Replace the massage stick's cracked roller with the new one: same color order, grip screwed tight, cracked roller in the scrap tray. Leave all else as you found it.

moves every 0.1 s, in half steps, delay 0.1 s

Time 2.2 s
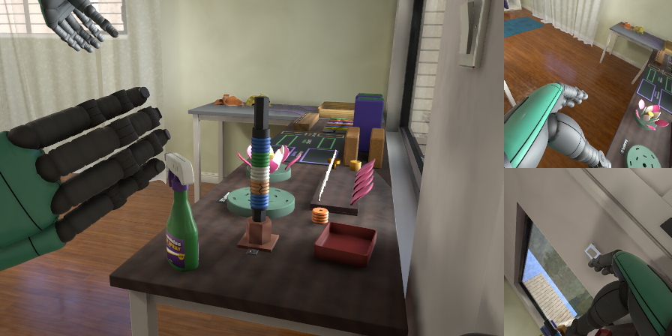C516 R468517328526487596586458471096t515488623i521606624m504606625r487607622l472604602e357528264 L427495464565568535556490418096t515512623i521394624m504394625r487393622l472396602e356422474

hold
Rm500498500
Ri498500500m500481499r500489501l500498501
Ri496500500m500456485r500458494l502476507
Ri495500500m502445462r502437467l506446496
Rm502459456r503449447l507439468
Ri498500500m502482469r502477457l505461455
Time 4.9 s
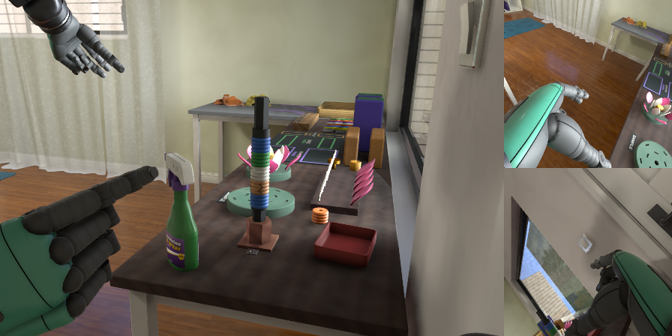C516 R469532328526488596586459471072t515488623i515605624m506544574r490540567l479539560e360537259 L430514465561571535556492418096t515512623i523394624m506394625r490460566l479461560e363437474

R498540501e506538487 L510572501500500507500e532556503
R500538500e506538487 L510572501500500507500e532556503
R500536500e506538487 L512570500500500507500e532558503
R498532501e507536484 L510564501500500507500e525558504
R497520499501500497500e506530483 L507550500500500507500e512554505
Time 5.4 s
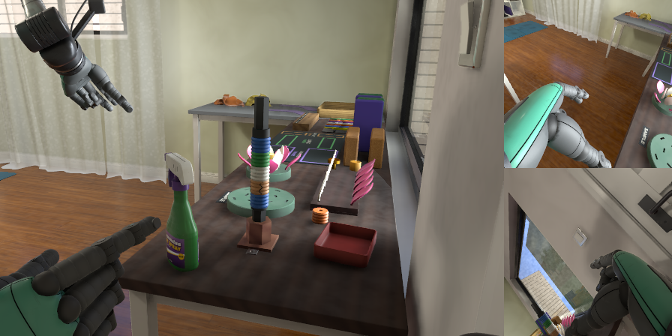C516 R469543328526488596586459471072t515488623i515605624m506544574r490540567l479539560e361547255 L432532465556575535557496418096t515512623i523394624m506394625r490460566l479461560e371451475

R497502499e506514487
hold
L497496499
hold
hold
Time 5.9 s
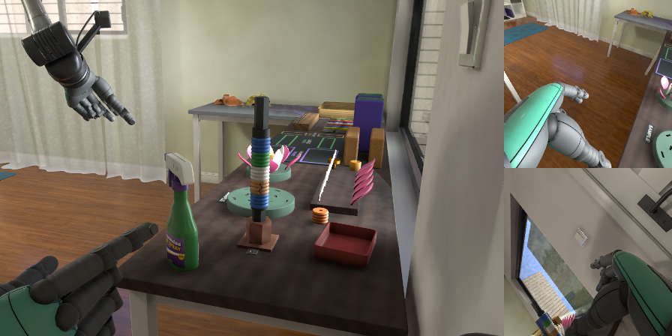C516 R468542328526487596586458471072t515488623i515605624m506544574r490540567l479539560e362548254 L432535465555576534557496418096t515512623i523394624m506394625r490460566l479461560e371455475

R501500502496498500500t500503501i500498501
R500492504491498501500t500508501i500492501
R500482507483498503500t500511501i500488501
R499476510475500505500t500512500i500489500
R498470513467498507500t500512500i500493499
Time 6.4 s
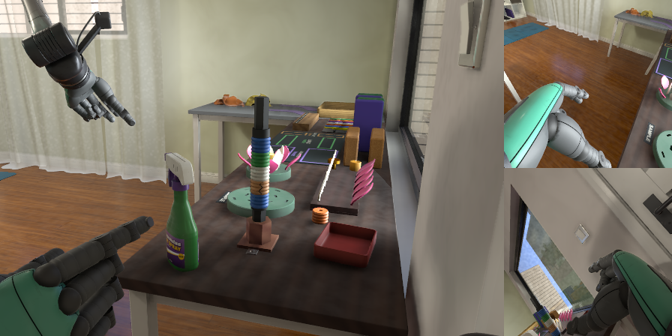C516 R468540330525498597587456477054t515499624i516592626m506544574r490540567l479539560e363543250 L433535465555576534557496418096t515512623i523394624m506394625r490460566l479461560e371455475

R497466515465498506500t500512500i500492499
R498464517462498506500t500514500i500488500
R498462517460498507500t500511500i500488500
R500462516460496507500t500506500i500495500r500500499l500500499
R500464516463496507500t501519497i501482497m500500498r500500497l500500498
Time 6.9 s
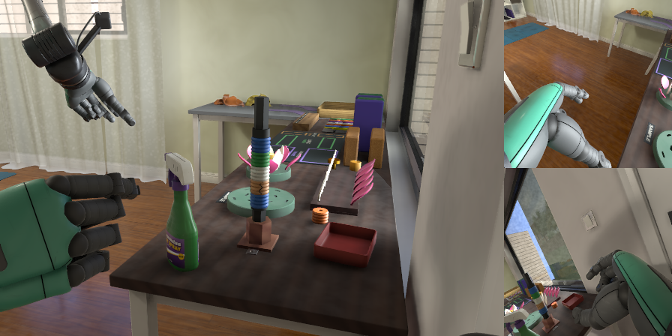C516 R468532334522532592590457494030t515516624i516578625m506544574r490540566l479539560e369523240 L433535465555576534557497418096t515512623i523394624m506394625r490460566l479461560e371455475

R499470514469498506500t500501500i500498500m501500500r500500499l500501500
R500476512472500504500t501510498i501488498m500500499l500501500
R500478512477500504500t499492501i499507501m500500501r500500501l500500501
R501476513475498505500
R498470517467496507500t499493501m500500501
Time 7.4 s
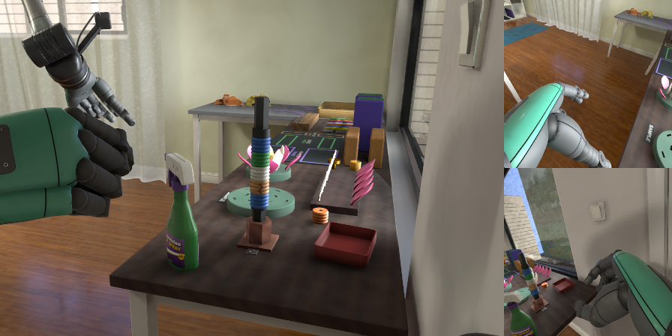C516 R468527336519555581592461505023t515520624i515574625m506544574r490540566l478539559e376504238 L433535465555576534557497418096t515512623i523394624m506394625r490460566l479461560e371455475

R497464518462496506500e529450506
R498464520460496507500e536442511
R499464519460498507500e539434517
R500464521461498508500
R500464521463498507500
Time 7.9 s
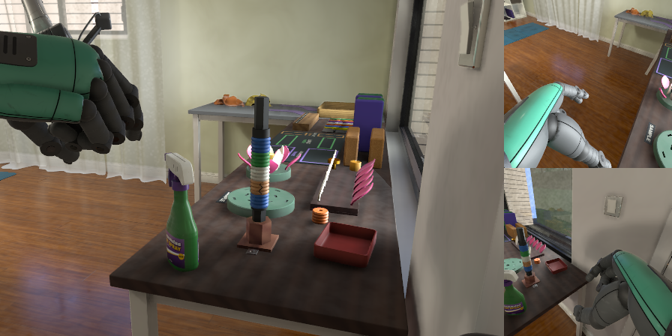C516 R467518341512580558594472519027t515518624i515576625m506544574r490540566l478539560e385488241 L433535465555576535557497418096t515512623i523394624m506394625r490460566l479461560e371455475

R499468522460496507500
R500466521460498507500
R500466521460498507500
R500466521462498506500
R501466522462496506500
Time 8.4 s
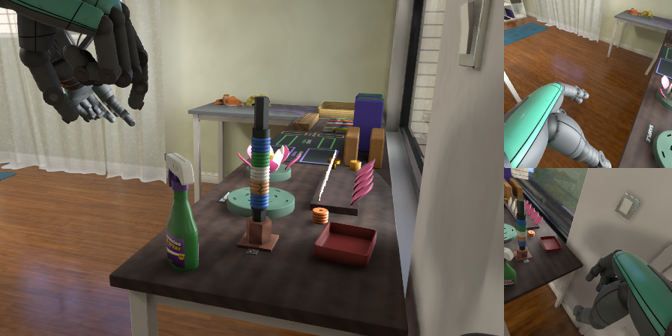C516 R467511345505596527595487529027t515518624i515576625m506544574r490540566l478539560e393466253 L433536465555576535557497418096t515512623i523394624m506394625r490460566l479461560e372455475

R500468521463498507500e529446559
R499472519467498507500
R499480514475498505500
R499484510483498503500
R499492505489500502500
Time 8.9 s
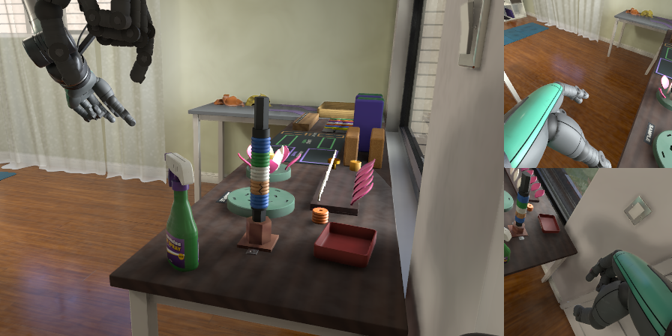C516 R467505348500600502594500533027t515518624i515576625m506544574r490540566l478539560e399455266 L433536465555576534557497418096t515512623i523394624m506394625r490460566l479461560e371455475

hold
hold
hold
B500501499
B501506498
B503513495
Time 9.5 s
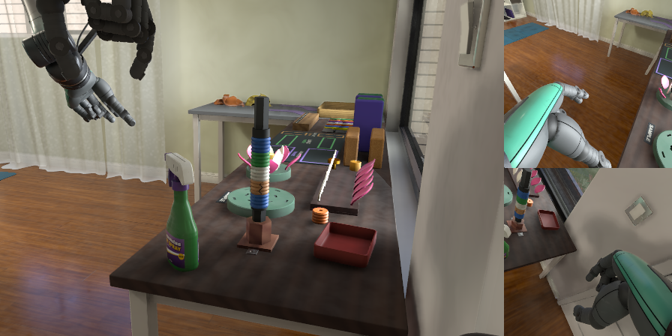C516 R467504348499600500595500532027t515518624i515576625m506544574r490540566l478539560e399454268 L433535465555576534556497418096t515512623i523394624m506394625r490460566l479461560e372455476

B505520492
B507527488
B508534486
B510540483
B511545481
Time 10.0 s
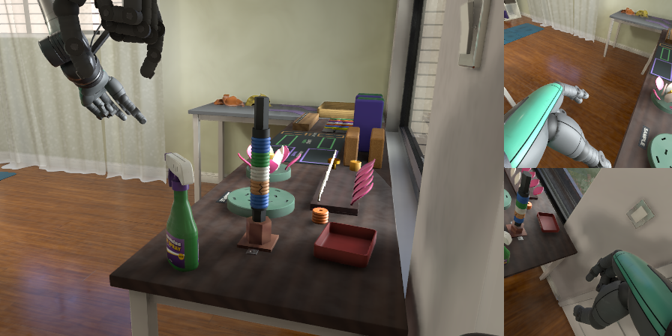C516 R468504356499600500596500529027t515518624i515576625m506544574r490540566l478539560e397454280 L439535474556576532553497415096t515512623i523394624m506394625r490460566l479461560e379455489

B513551479
B514556477
B515560474
B516564472
B517568471
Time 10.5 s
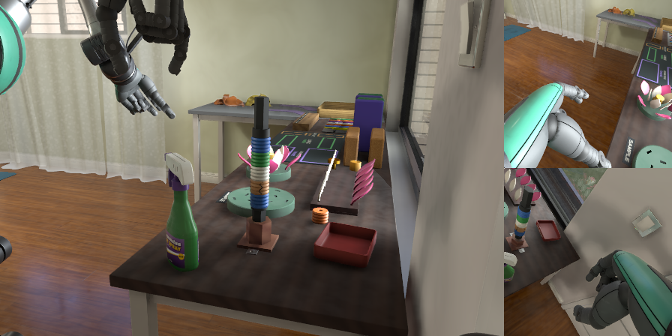C516 R473504374500600500598500521027t515518624i515576625m506544574r490540566l478539560e396454304 L453536493559576528546497411096t515512623i523394624m506394625r490460566l479461560e395455514

B518571471
B519572470
B519574469
B519574468
B519575468
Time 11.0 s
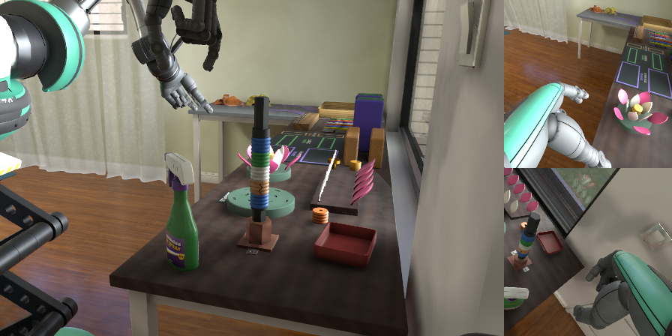C516 R481504396500600500599500510027t515518624i515576625m506544574r490540566l478539560e397454336 L474536517561576521536497407096t515512623i523394624m506394625r490460566l479461560e419455544

B519574469
B519573470
B518571470
B518568471
B517565472
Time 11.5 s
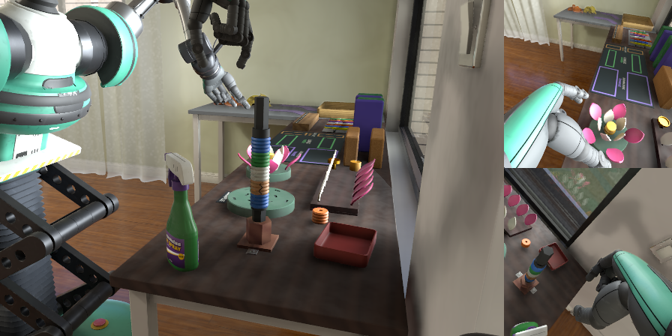C516 R491504418500600500600500499027t515518624i515576625m506544574r490540566l478539560e401454366 L498536539563576514526496403096t515512623i523394624m506394625r490460566l479461560e446455571

B516561475
B514557476
B513552478
B511547480
B510541483
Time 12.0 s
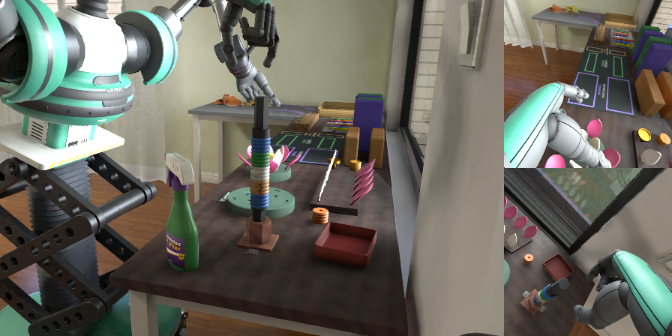C516 R502504434500600500600500490027t515518624i515576625m506544574r490540566l478539560e407454390 L519536554564576509517496402096t515512623i523394624m506394625r490460566l479461560e469455590

B508535485
B507529488
B505522491
B504515494
B502507497
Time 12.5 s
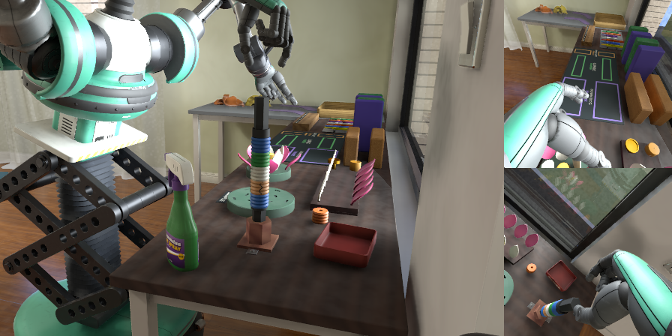C516 R507504442499600500599501486027t515518624i515576625m506544574r490540566l478539560e410454401 L530536562564576506513496401096t515512623i523394624m506394625r490460566l479461560e480455599

hold
hold
hold
hold
hold
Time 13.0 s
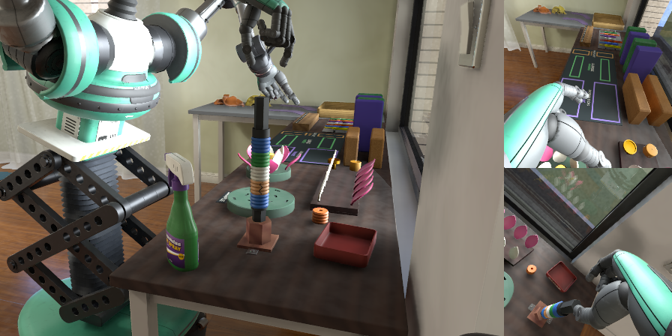C516 R507504442500600500599500486027t515518624i515576625m506544574r490540566l478539560e410454401 L530535561565576506513497401096t515512623i523394624m506394625r490460566l479461560e480455599

hold
hold
Li500502501
L502490496t500494501i500509501m500506500
L507480492t500489501i500514501m500512500
L512460484t500489501i501512500m500512500
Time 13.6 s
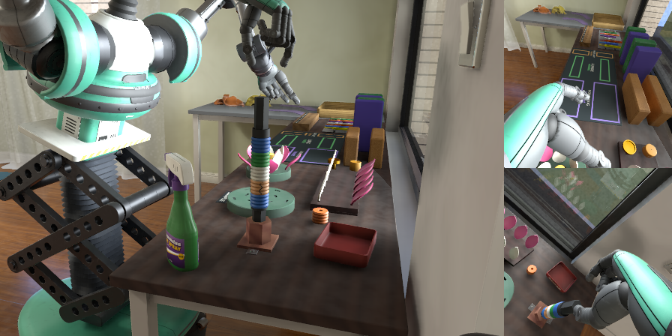C516 R508504442500600500599500486027t515518624i515576625m506544574r490540566l478539560e410454401 L531534561564576506513496401090t515506624i523404626m506400625r490460566l479461560e480455599

L518442476t500488500i501510500m500512500
L522424466t500487500i500510500m500512500
L526414462t500489500i500505500m500510500
L526418464t500494500i500504500m501505500
L522432469t500496500i500502500l500500499
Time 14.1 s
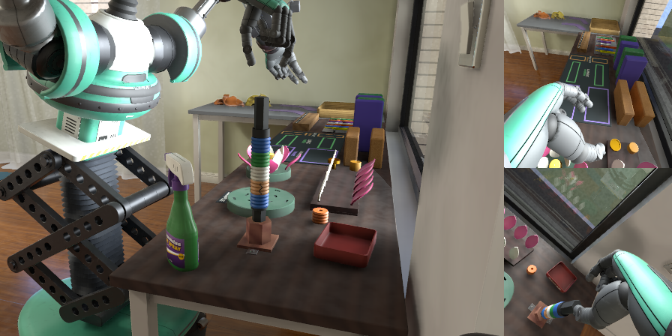C516 R508504442500600500599500486027t515518624i515576625m506544574r490540566l478539560e410454401 L537515553564576506513496401059t515490624i524416626m506416625r490460566l479461560e477449594

L516452479t501484498i499509499m500507498r500500497l500500498
L509470488t500497500i500502500m500503500r500500499l500500499
L504484495t500503500i500498500m500500501r500500501l500500501
L502494499m500497501l500500501
Li500498500r500500501
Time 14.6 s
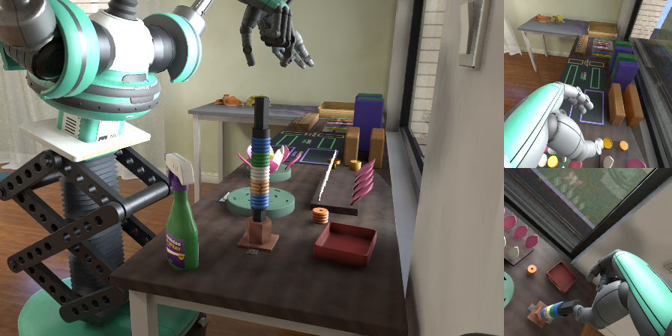C516 R508504442500600500599500486027t515518624i515576625m506544574r490540566l478539560e410454401 L539508550564576505513496401054t515487624i524418625m506419626r490460566l479461560e476447592

hold
hold
L497504499498500501500
L495512499490498503500
L491524496482494508500e499508514
L486536492470490512500e497510518
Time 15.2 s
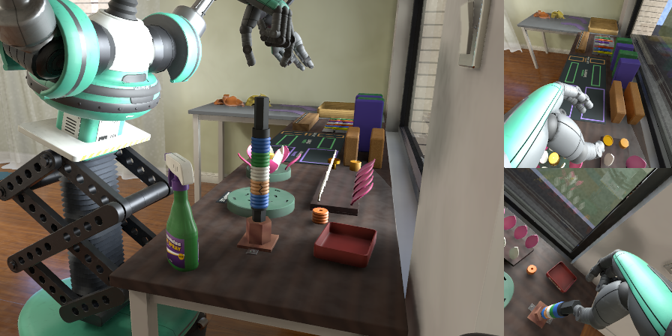C516 R508504442500600500599500486027t515518624i515576625m506544574r490540566l478539560e410454401 L538511549562578502514490402055t515488624i524418625m506418625r490460566l479461560e476448594

L479546487460488518500e493514525
L471554477450484522500e494522533
L464556465439478526500e495528540
L459554448429470529500e495534544
L454544432419464532500e495540547
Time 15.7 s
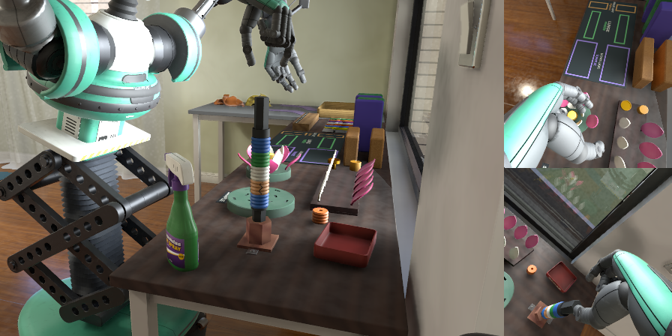C516 R508504442500600500599500486027t515518624i515576625m506544574r490540566l478539560e410454401 L530524540549583472536452420055t515488624i524418625m506418625r490460566l479461560e475454602

L452530417412458536500e494548550
L456508403406450540500e492554551
L465484395401442548500e496562549
L479456395397436554500e497568548
L497430403398430563500e498574545
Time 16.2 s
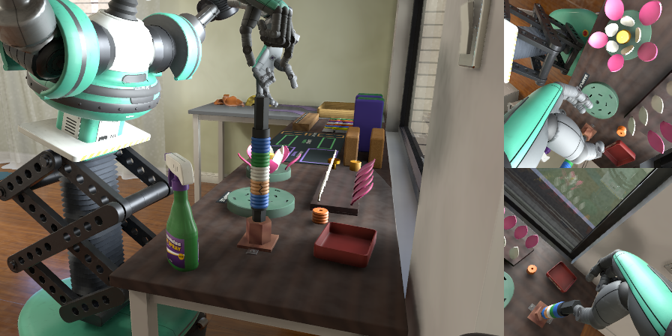C516 R508504442500600500599500486027t515518624i515576625m506544574r490540566l478539560e410454401 L520524514545558432579439499056t515488624i524418625m506418625r490460566l479461560e474467613

L518414418400426571500e501582541
L541408439405424580500e506588534
L560410461409424587500e505590529
L575428482414426595500e508594523
L583454501423430604500e511592515
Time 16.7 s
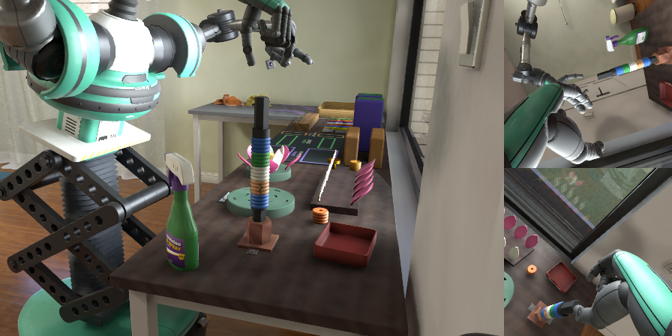C516 R508504442500600500599500486027t515518624i515576625m506544574r490540566l478539560e410454401 L531502500560538429564530570056t515488624i523418625m506418625r490460566l479461560e475487621

L585484511432436610500e512588505
L576516512440444613500
L559544506450452614500
L537566497459462613500
L515580487468470608500e520574482
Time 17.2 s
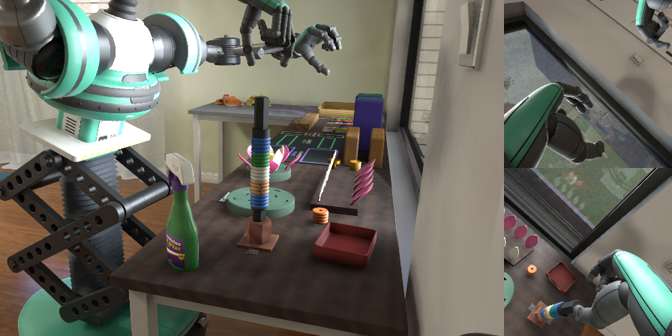C516 R508504442500600500599500486027t515518624i515576625m506544574r490540566l478539560e410454401 L547508502542559431468581550056t515488624i523418625m506418625r490460566l479461560e479506621

L494586478476478603500e519572477
L473586469484486597500
L457576465490494587500
L448566465494500577500
L445552469497502566500
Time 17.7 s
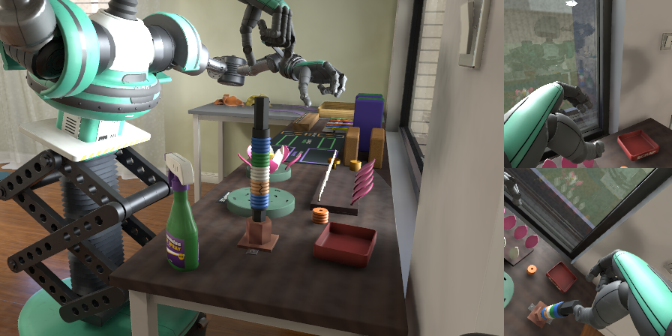C516 R508504442500600500599500486027t515518624i515576625m506544574r490540566l478539560e410454401 L539529495496566425412534535056t515488624i523418625m506418625r490460566l479461560e483521615

L447540473500504556500
L453530478502504543500
L463520484504504530500
L476512491502504520500
hold
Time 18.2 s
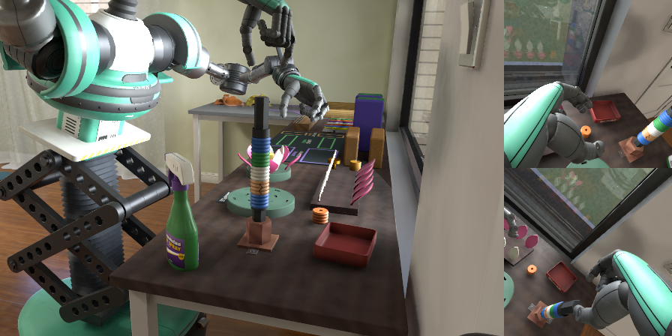C516 R508504442500600500599500486027t515518624i515576625m506544574r490540566l478539560e410454401 L527536489470560426407501538056t515488624i523418625m506418625r490460566l479461560e485526611

L497502499
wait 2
L500498500
R499498498
R496496493
R492494482498504501500
R487492469498506501500
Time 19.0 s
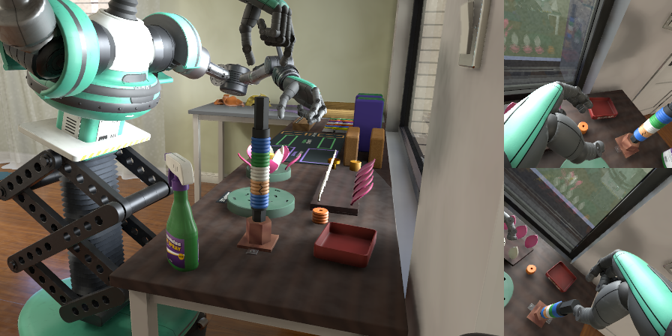C516 R507504441499600500599501485027t515518624i515576625m506544574r490540566l478539560e409454401 L527536489470560426407500538056t515488624i523418625m506418625r490460566l479461560e485527611

R480488456498506501500e468502493
R474484446498508501500e458502494
R466482441498508501500e452506493
R459484433499510503500e447514489
R453482430500510504500e444518486
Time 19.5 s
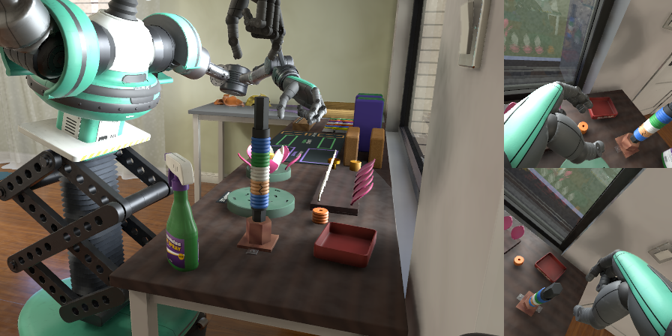C516 R500500427498600499598501478027t515518624i515576625m506544574r490540566l478539560e398456398 L527536489470560426407500538056t515488624i523418625m506418625r490460566l479461560e485527611

R444486431503508505500e438524485
R438490432506506506500e435532484
R434496437508504507500e435542484
R432502447510500506500e440550484
R432508458515496505500e443560482
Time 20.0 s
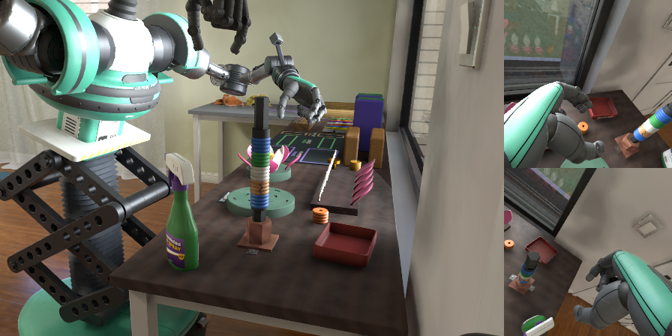C516 R484499411495600506596507474027t515518624i515576625m506544574r490540566l478539560e382466394 L527536489470560426408500538056t515488624i523418625m506418625r490460566l479461560e485527611

R435512471517490506500e451566482
R438520485519484505500e461576481
R448524498521478504500e473578481
R461524508522474501500e487578482
R475524517521474500500e502576483
